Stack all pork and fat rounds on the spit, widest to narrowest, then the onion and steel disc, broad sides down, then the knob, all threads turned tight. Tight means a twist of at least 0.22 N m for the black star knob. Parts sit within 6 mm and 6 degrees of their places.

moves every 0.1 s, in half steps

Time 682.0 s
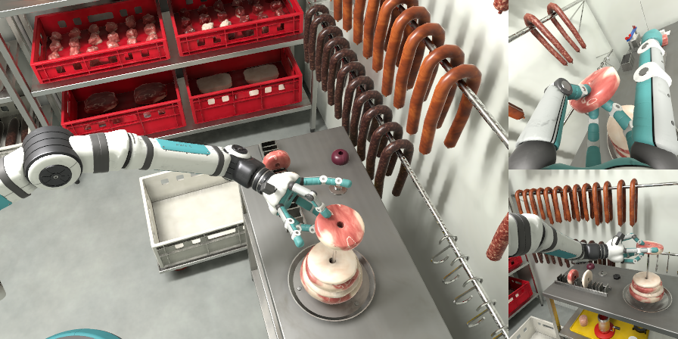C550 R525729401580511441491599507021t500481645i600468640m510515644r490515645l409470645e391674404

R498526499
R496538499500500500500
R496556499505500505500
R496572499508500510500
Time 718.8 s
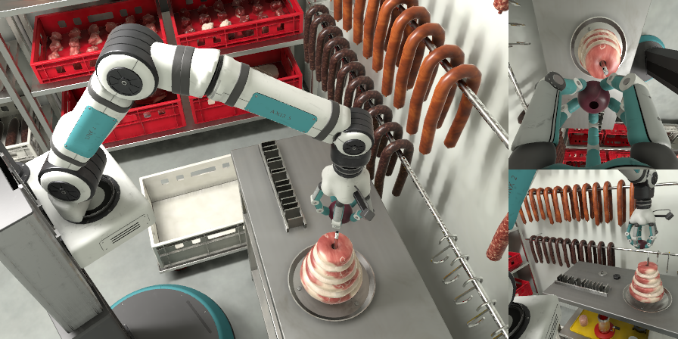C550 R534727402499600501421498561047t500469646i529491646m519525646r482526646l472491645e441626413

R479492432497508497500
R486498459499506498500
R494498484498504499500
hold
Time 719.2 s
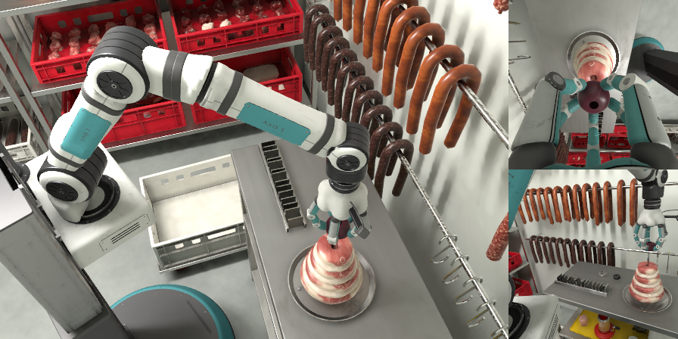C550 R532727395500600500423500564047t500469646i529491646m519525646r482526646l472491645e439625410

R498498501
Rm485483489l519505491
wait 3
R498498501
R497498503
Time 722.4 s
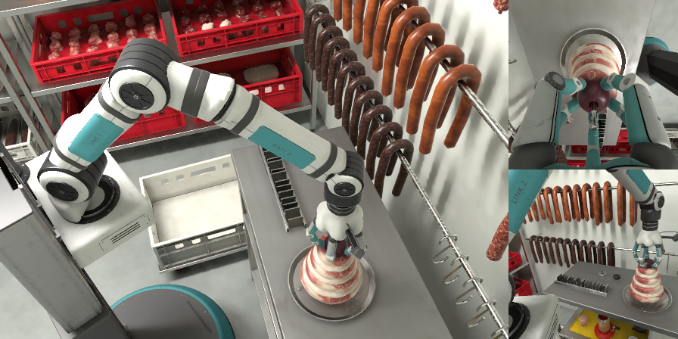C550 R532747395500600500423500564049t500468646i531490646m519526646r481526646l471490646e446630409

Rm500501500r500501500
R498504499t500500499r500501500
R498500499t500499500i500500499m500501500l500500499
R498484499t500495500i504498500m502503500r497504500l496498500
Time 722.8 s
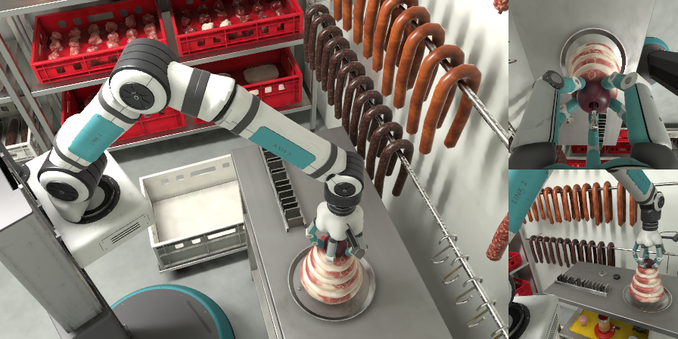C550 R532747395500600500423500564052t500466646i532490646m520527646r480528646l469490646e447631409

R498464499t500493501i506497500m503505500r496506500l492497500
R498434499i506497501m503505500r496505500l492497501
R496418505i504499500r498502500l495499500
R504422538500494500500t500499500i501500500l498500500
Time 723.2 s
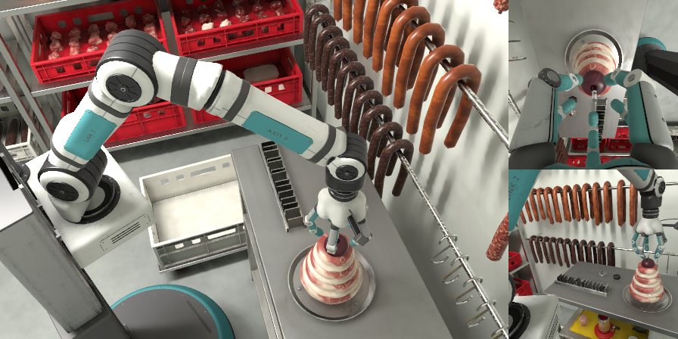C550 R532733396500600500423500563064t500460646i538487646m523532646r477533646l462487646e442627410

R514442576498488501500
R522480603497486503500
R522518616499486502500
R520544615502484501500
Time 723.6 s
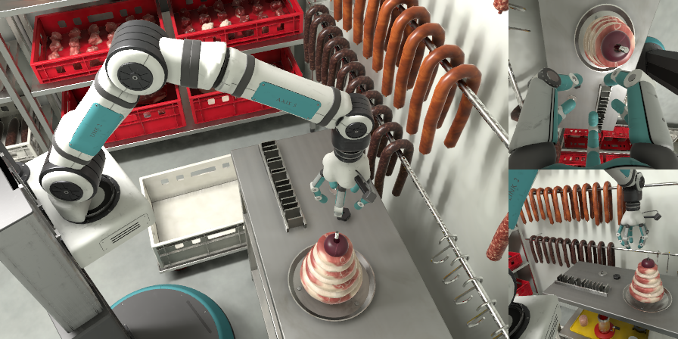C550 R537731419499600499416500555064t500460646i538488646m524533646r476532646l462488646e444628418

R520554611500484500500
R516562608500484500500
R515566606502484499500
R514572601502484499500
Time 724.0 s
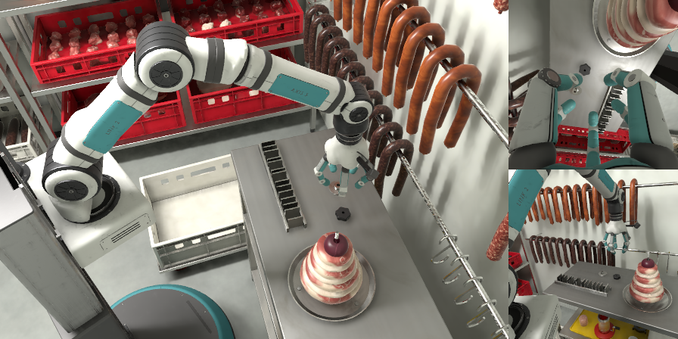C550 R542745442499600499410500544064t500460646i538488646m524533646r476532646l462488646e451635427

R513576599502484499500
R514580595502484499500
R511582590502482499500
R510580579502482499500
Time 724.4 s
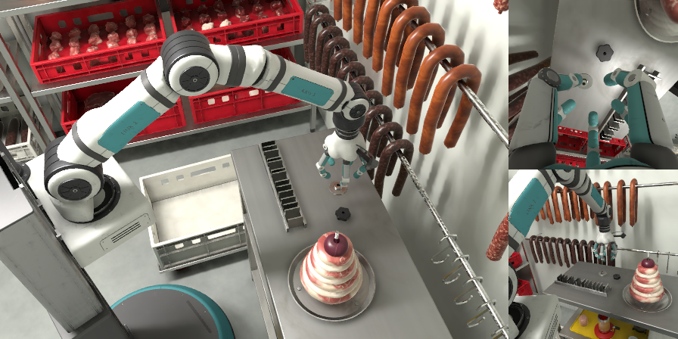C550 R544763463499600499405499532064t500460646i538488646m524533646r476532646l462488646e460647437

R507574566502482499500
R504560545503484497500
R501542525503486497500
R499520510501492498500
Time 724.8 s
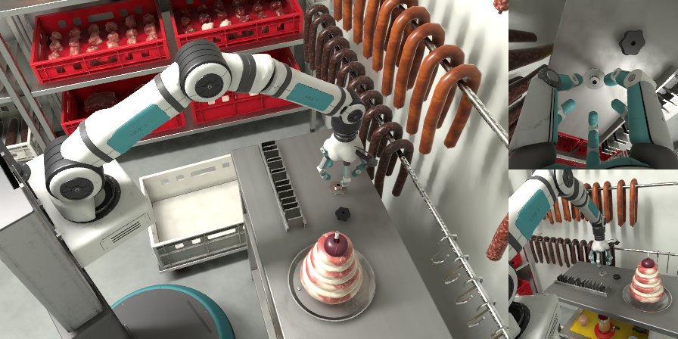C550 R546775472500600500402500521064t500460646i538488646m524533646r476532646l462488646e464657444

hold
R499498498
hold
hold
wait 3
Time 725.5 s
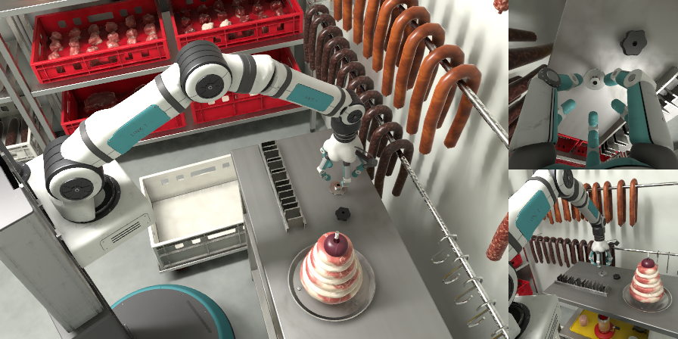C550 R546775472500600500402500521064t500460646i538488646m524533646r476532646l462488646e464657444

R499498498
hold
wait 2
R497518497t500503500i498501500m498498500r502498500l502500500
R495540495t500506500i494502500m496495500r504495500l505502500
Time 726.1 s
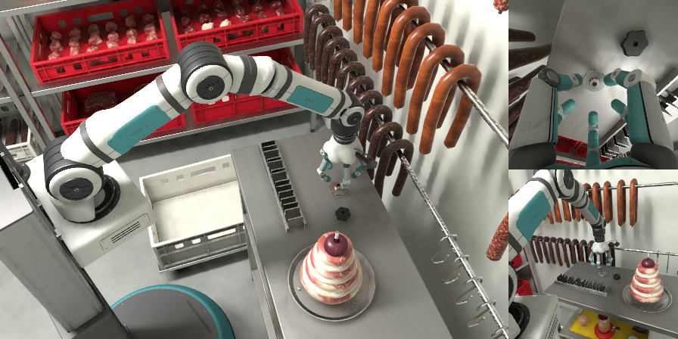C550 R545778471500600500402500521062t500461646i537488646m523532646r477532646l463488646e465658444

R497550495t500509500i491503500m494492500r506492500l508503500
R499544498t500510500i490503500m494491500r506491500l510503500
R499540498t500501500i498501500m499498500r501498500l502500500
R499532498t500507497i491503496m494492496r506492496l509503496
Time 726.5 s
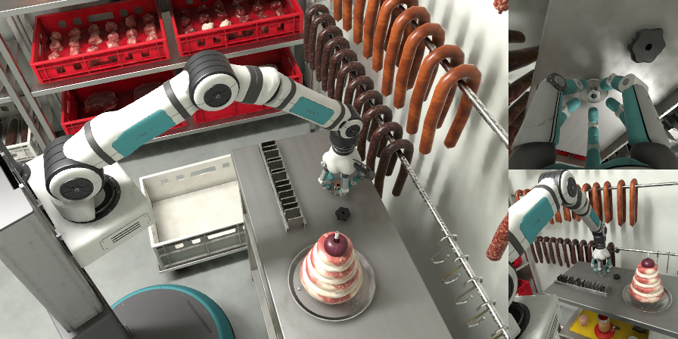C550 R546788471500600500402500521045t500469646i529491646m518525646r482524646l470490646e467664444

R498518499t500502500i499500500m499499500r501499500l500500501
R498504499t500503501i497501501m498498501r502498501l502501501
Rm500500502l500500502
Rt500502499i497501499m498497499r502497499l504501499
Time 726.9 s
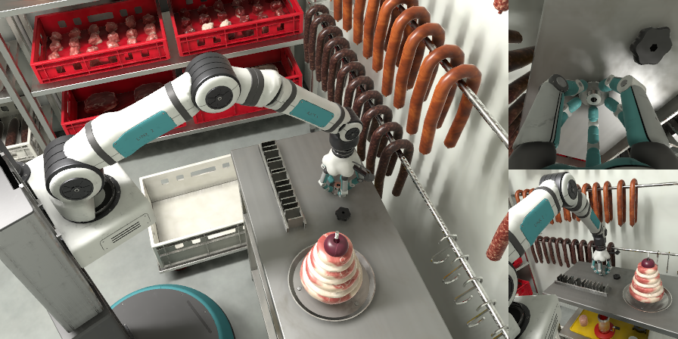C550 R546790471500600500402500521039t500472647i526492646m516522647r484522647l473491646e468666445

Rt500509496i488504495m493489494r508489494l512504495
Rt500514494i483506491m489485491r511484491l518506491
Rt500513494i483505491m489485491r511485491l517506491
Rt500494503i508497504m505507504r495507504l492498504
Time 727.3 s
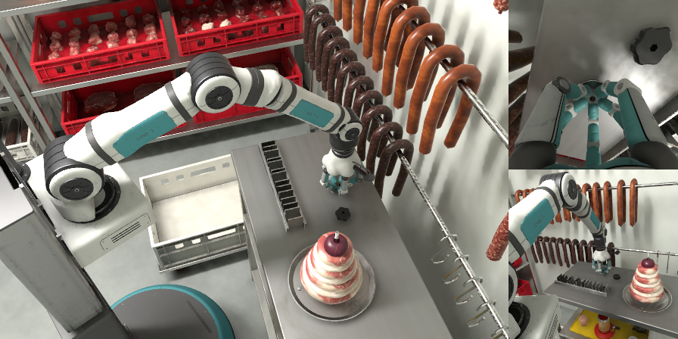C550 R546790471500600500402500521019t500480643i516494642m509513642r491513642l483494642e468666445

Rt500498501i501499502m502503503r498502502l498499502
Rt500504498i494502497m498496498r503495497l505502498
Rt500511495i484505492m491487492r509487492l516505492
Rt500510495r509488492
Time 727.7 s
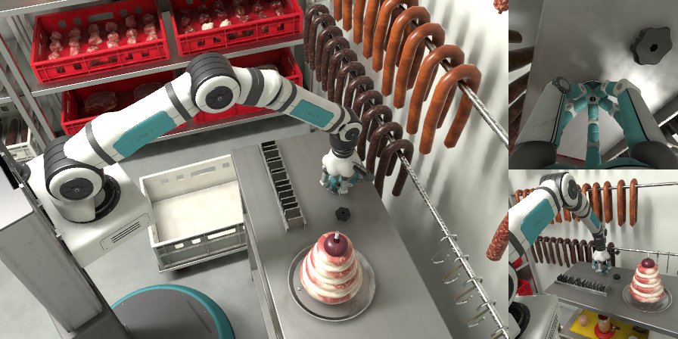C550 R546790471500600500402500521018t500481643i516494643m509513642r491513642l483495643e468666445

hold
Rr507490494
Ri487505493m494491494r506490494
R498494499
R499476498
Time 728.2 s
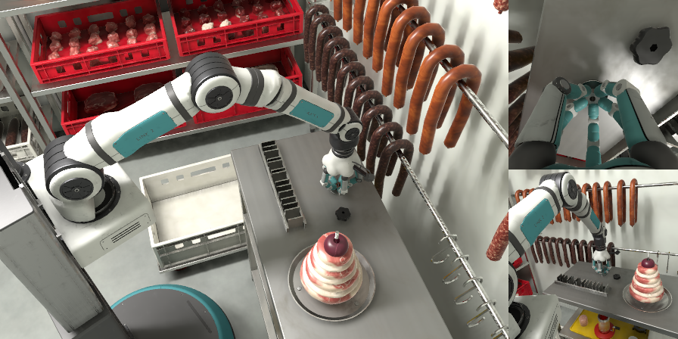C550 R546790471500600500402500521018t500481643i516494643m509513642r491513643l484495643e468665445

R497456489500502500500
R493436465500506500500i490503493m495492495r506492494l510503494
R491422442502512501500t500501500m497498499r505493495
R488410422501518502500m498499500
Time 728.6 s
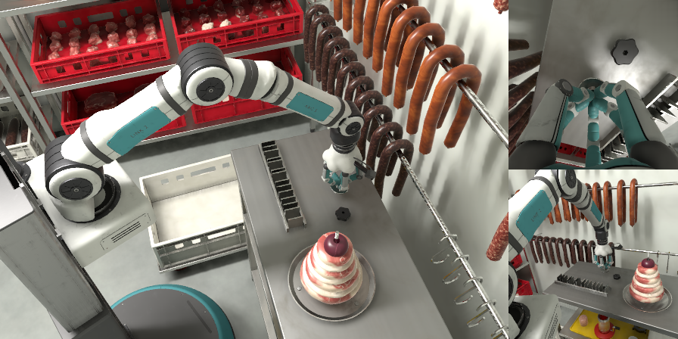C550 R545777464500600500403500526004t500488640i515495643m504505637r493510641l486495642e464655440

R487406411499520502500m499500500
R486406407498520501500
R484408407499522502500
R483410404500522500500
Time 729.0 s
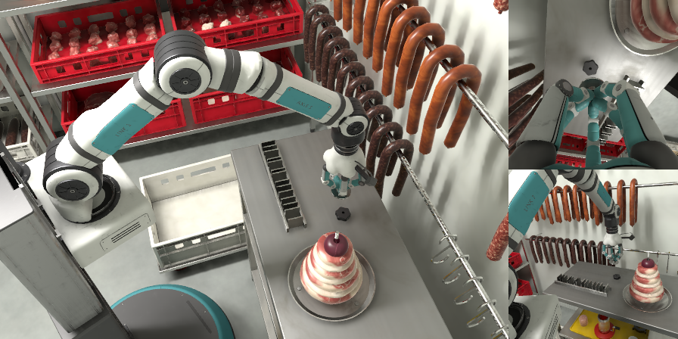C550 R542758445499600501409499540004t500488640i515495643m504504637r493510641l486495642e457641430

R483410402500520500500
R481412402499520502500
R482416400498518501500
R480420397498518501500
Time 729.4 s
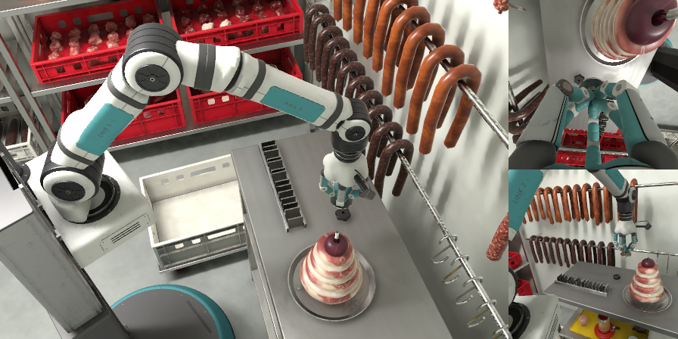C550 R538739424500600500416499554004t500488640i515495643m504504637r493510641l486495642e447631420

R479424395500516500500
R478436399500512500500
R478450405500510500500
R481476426498508499500
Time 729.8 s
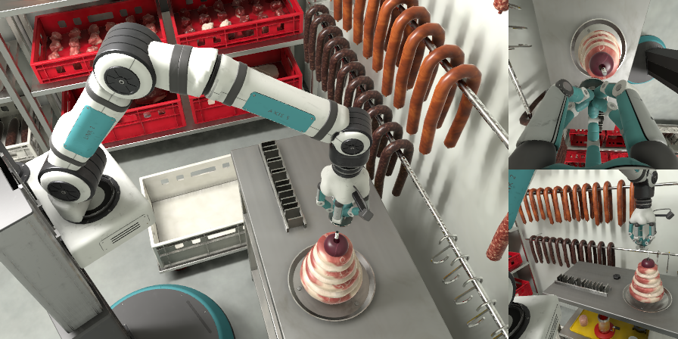C550 R534726402500600501421499562004t500488640i515495643m504504637r493510641l486495642e440625412

R485496448
R490504475
R496500493500502500500
hold
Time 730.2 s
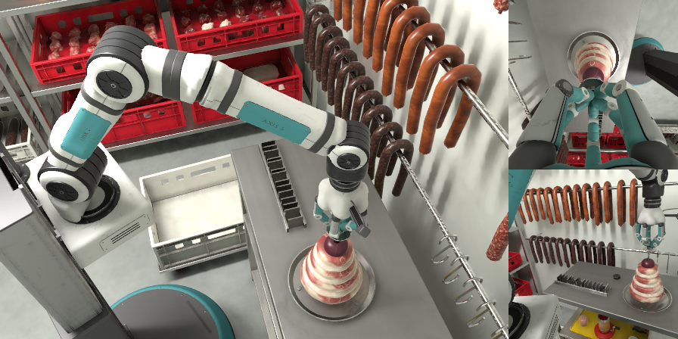C550 R532726395500600500423500564004t500488640i515495643m504504637r493510641l486495642e439625410

R498498501
hold
hold
hold
hold
hold
R496496501
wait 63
R496500501
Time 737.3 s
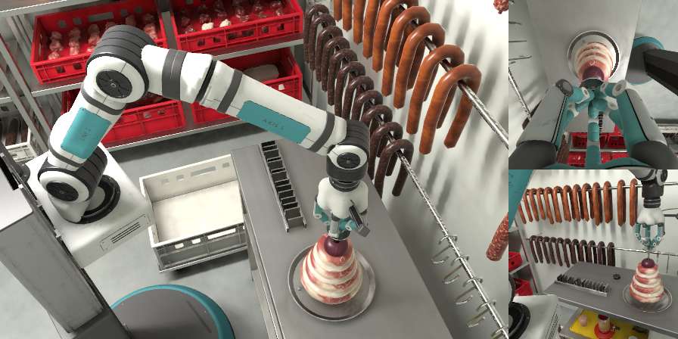C550 R532726395500600500423500564004t500488640i515495643m504504637r493510641l486495642e439625410

R493504502
R495506503
R496506501
R496506499
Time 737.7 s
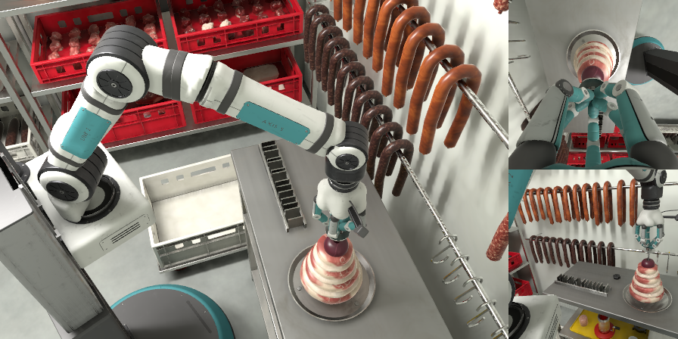C550 R532727395500600500423500564004t500488640i515495643m504504637r493510641l486495642e439625410

R496506499
R498506499
R498504499
R498504501
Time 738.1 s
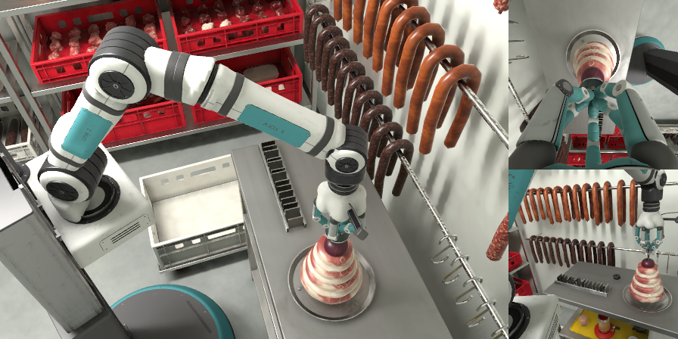C550 R532729395500600500423500564004t500488640i515495643m504504637r493510641l486495642e440625410

R496504501
R496502499
hold
hold
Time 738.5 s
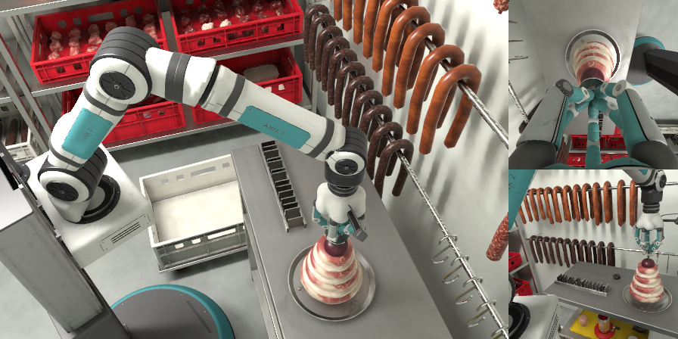C550 R532730395500600500423500564004t500488640i515495643m504504637r493510641l486495642e440625410

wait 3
R498502501
R498508501
R496510499
R496508499
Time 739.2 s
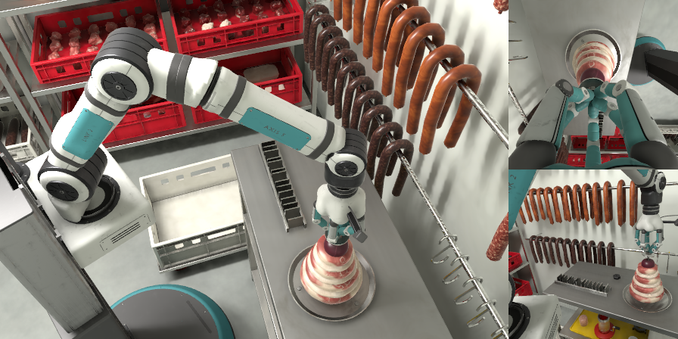C550 R532732395500600500423500564004t500488640i515495643m504504637r493510641l486495642e440626410

hold
hold
hold
Rt500499501i491503494m500502501r504494496l507503496
Rt500493503i499500498m505508504r499502500l499501499
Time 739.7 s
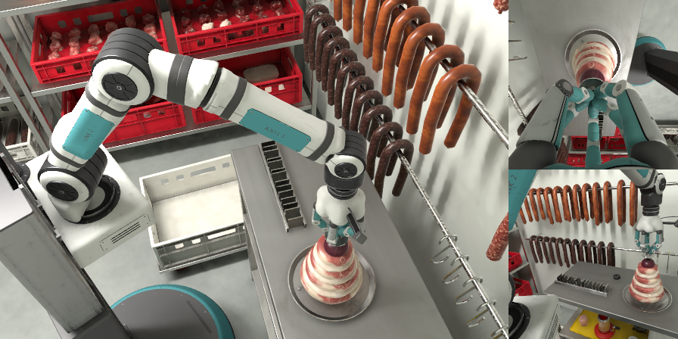C550 R532732395500600500423500564005t500488640i515495643m504504638r493510641l486495642e441626410

Rt500485506i510497503m511517508r492511504l489497504
Rt500482505i515495504m513519508r489515505l484496504
Rt500487504m510515506l485495505
hold
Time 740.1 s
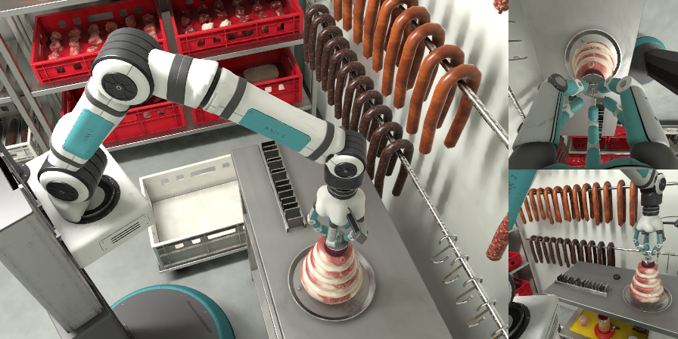C550 R532732395500600500423500564042t500470646i527491646m517523646r483523646l472491646e441626410

Rl497499501
hold
hold
hold
R499480504500496500500t500497499i503499500m502502500r498502500l497499500
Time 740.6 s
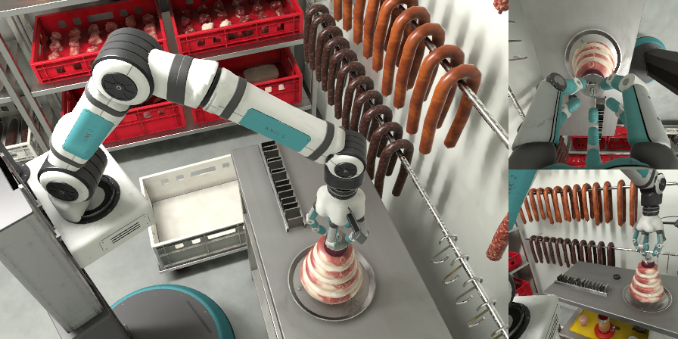C550 R532732395500600500423500564046t500469647i529491646m518525647r482525646l471491647e441626410

R501462513499494502500t500494499i506498500m504505500r496505500l494498500
R507468543t500493500i506498500m504505500r496505500l493498500
R514490576499496502500m503504500
R522522595499494502500
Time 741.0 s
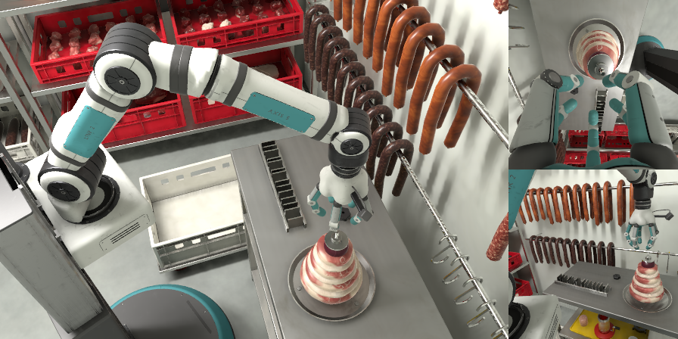C550 R534728407499600500420499561059t500462647i535489646m522530647r478530646l464489647e441626413

R525546600500494500500
R524566596500492500500
R524574587501490498500
R524582581501490498500
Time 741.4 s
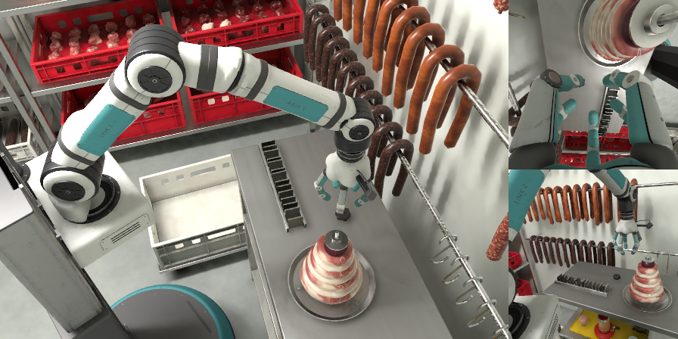C550 R540743427498600499417499555060t500462647i536489646m522530647r478530646l464488647e449632421

R521586576502488499500
R520592570502484499500
R518594563501482498500
R513590551501482498500
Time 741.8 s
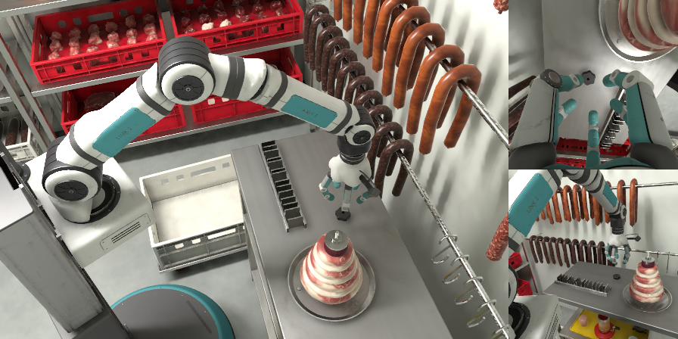C550 R545763442498600499411499545060t500462647i536489646m522530647r478530646l464488647e459644428

R510578538501482496500
R507560521503486497500
R500542508502490499500
R498520501501494498500
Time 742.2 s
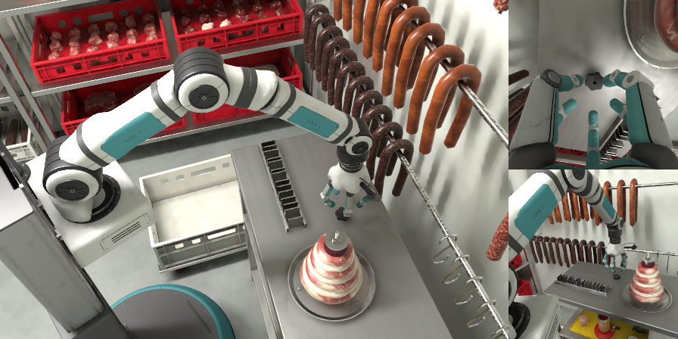C550 R546775446500600500407499536060t500462647i536489646m522530647r478530646l464488647e465653431

hold
R498498499
hold
hold
hold
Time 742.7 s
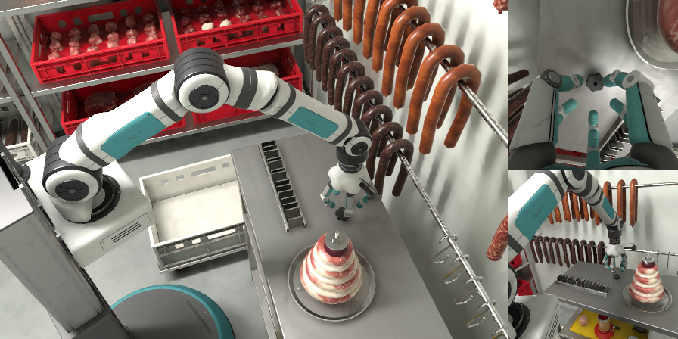C550 R546776446500600500407500536060t500462647i536489646m522530647r478530646l464488647e465653432

R497516497
R496534493
R496544493
R499542498
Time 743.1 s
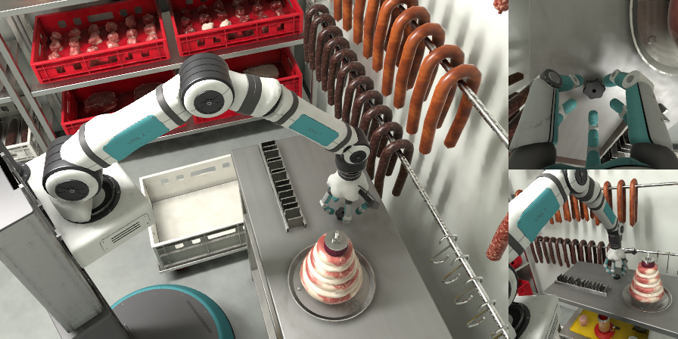C550 R546783445500600500407500536060t500462647i536489646m522530647r478530646l464488647e467656431

R496538499
R498530499
R498516499
hold
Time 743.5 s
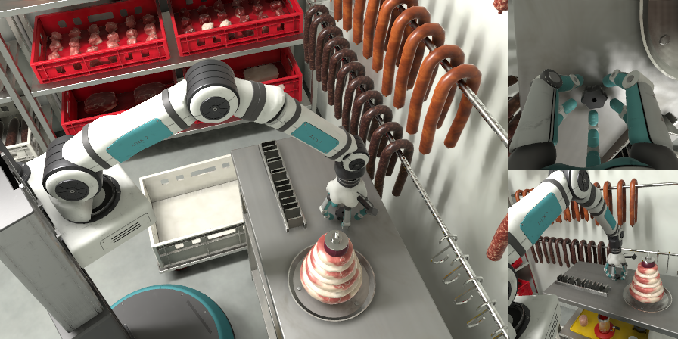C550 R546789445500600500407500536060t500462647i536489646m522530647r478530646l464488647e469660432

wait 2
Rt500504500i497501500m498497500r502498500l503501500
Rt500507500i494502500m496494500r504495500l507502500
Rt500510500i491503500m494492500r506492500l510503500
Rt500511500i489503500m493491500r507491500l511503500
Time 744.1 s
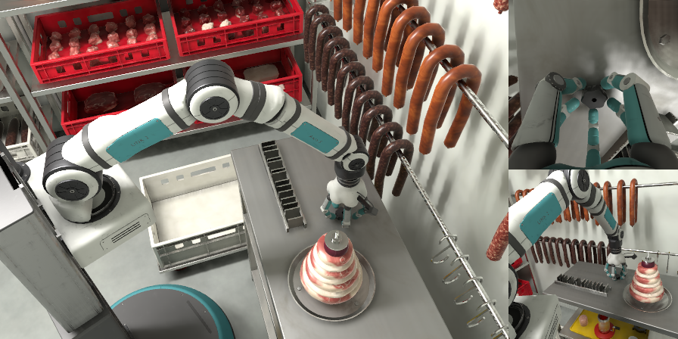C550 R546789445500600500407500536046t500470647i530490647m518525647r482525647l470490647e469660432

Rt500512500i489504500m493490500r507490500l512504500
Rt500503499i496501499m497496499r502497499l504501499
Rt500510495i487504493m491488493r508489493l513504493
Rt500518489i476507485m484479484r515479485l524508485
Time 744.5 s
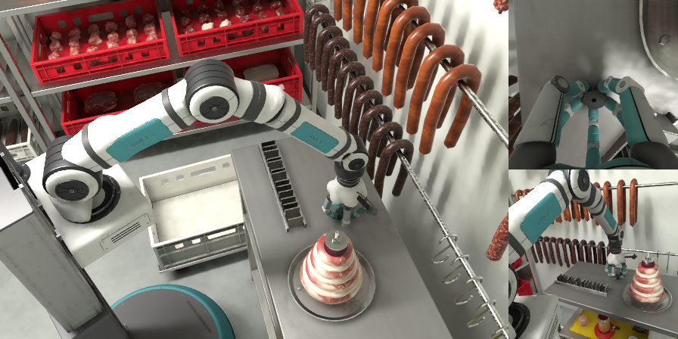C550 R546789445500600500407500536034t500475646i524492646m515520647r485520646l476492646e469660432

Rt500517491i478507487m486481486r513481487l522507487
Rt500515492i481506489m487482488r512483489l520506488
R497486497l521505488
R497468497m488483489
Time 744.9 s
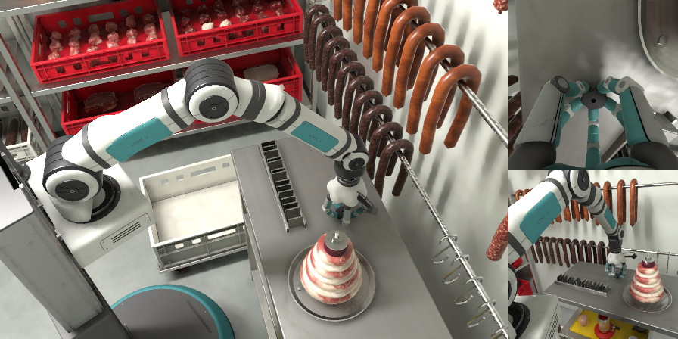C550 R546787445500600500407500536033t500475646i523492645m514520646r486520645l476493646e469660432

R497444489500504500500l521505489
R494420476499510502500
R493404459499514502500
R489396443500516500500
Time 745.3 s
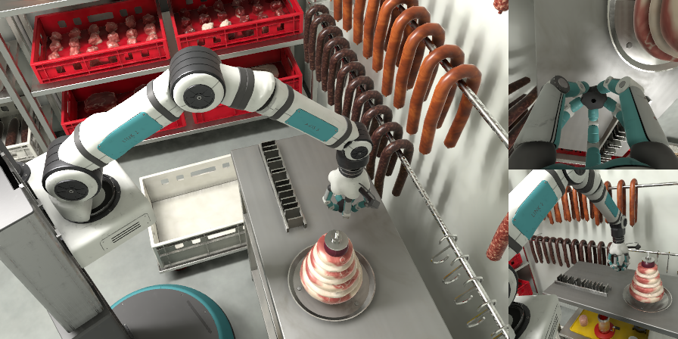C550 R545770439500600500410500543033t500475646i523492645m514520646r486520645l476493646e463650429

R487392432500514500500t500516491i480507488m487482487r513482488l522505487
R485394427500512500500t500519490i477508487m485479485r515480486l525506485
R484398423499512502500t500521488i475508484m484477482r516477483l528507482
R482400421499512502500i473509483m483476481r517476482l529507481
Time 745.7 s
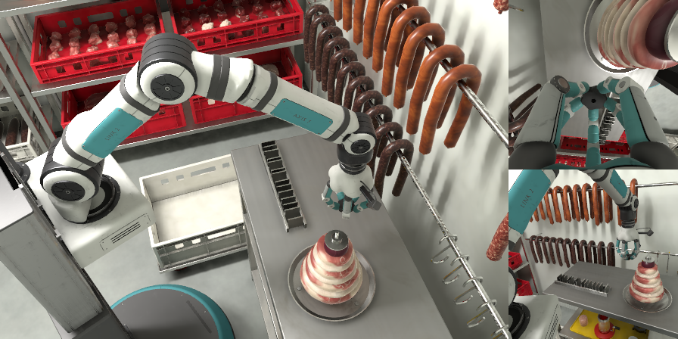C550 R542745421500600500415500553032t500476646i522492645m514519645r486520645l476493646e451634419

R478402420499512502500
R475406417500512500500i474509483m483477482
R473414416500512500500
R469426417499512502500
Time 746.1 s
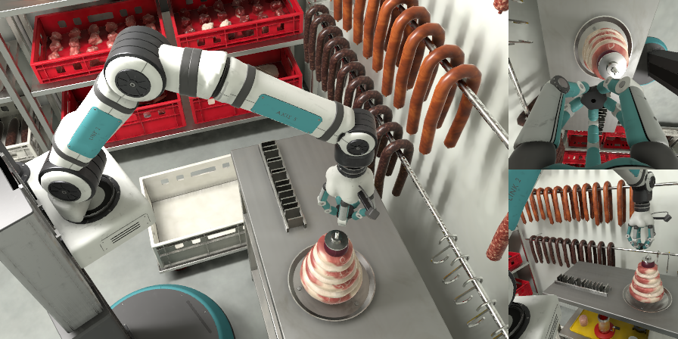C550 R537728405500600501419500559032t500476646i522492645m514519645r486520645l476493646e444628414

R469450430499510502500
R474482450498508499500
R481500470498506499500
hold
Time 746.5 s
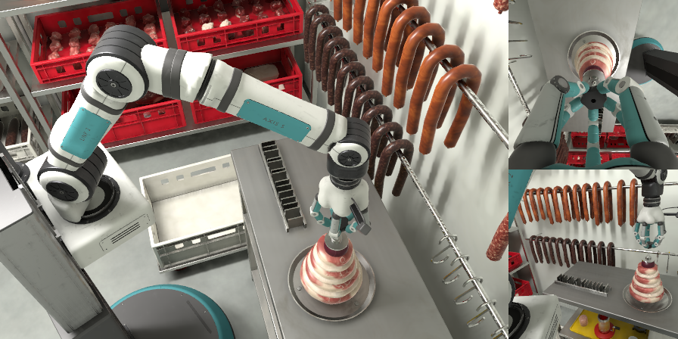C550 R532725395500600500423500564032t500476646i522492645m514519645r486520645l476493646e439625410

hold
Rt500522487l530506481
hold
hold
R496506499
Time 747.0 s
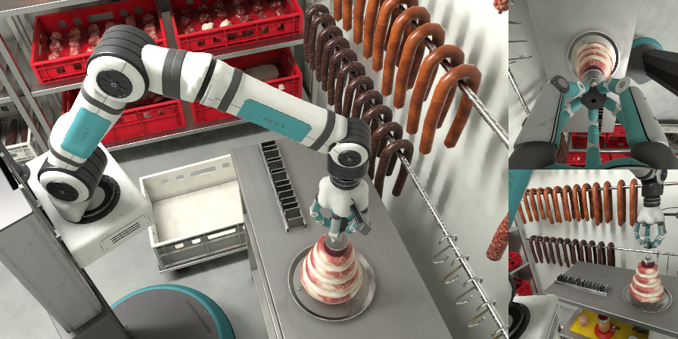C550 R532725395500600500423500564032t500476646i522492645m514519645r486520645l476493646e439625410

R496516499
R496518499
R496514499
R496512499
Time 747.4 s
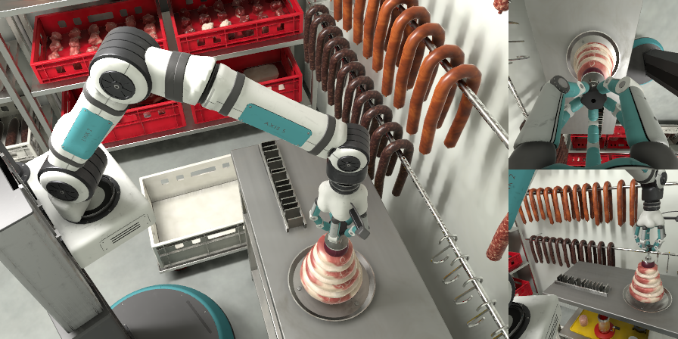C550 R532728395500600500423500564032t500476646i522492645m514519645r486520645l476493646e440625410

R496512499
R498508499
hold
Rl530505481
